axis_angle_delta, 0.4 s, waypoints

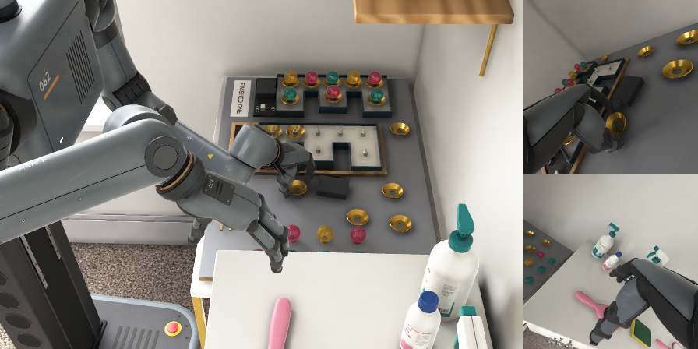R 450 -241 1162, -1 -1 -100, 100 1 -1, 96, tips 17 -13 122, 29 106 123, 6 107 125, -18 107 121. L 484 202 814, 2 3 -100, -56 -83 -4, 27, tips 17 -16 124, 26 -74 125, 6 -44 74, -13 -40 65. Camera 586 -766 1850, -13 68 -72, 99 15 -3

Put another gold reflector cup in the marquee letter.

right position: 0.0 0.0 0.0; thumb: 0.0 0.0 0.0; index: 0.0 0.0 0.0; middle: 0.0 0.0 0.0; ring: 0.0 0.0 0.0
left position: 0.0 0.0 0.5; gripper: 2.3; thumb: 0.0 -0.2 0.0; index: 0.0 0.2 0.0; middle: 0.0 0.0 0.0; ring: 0.0 0.0 0.0
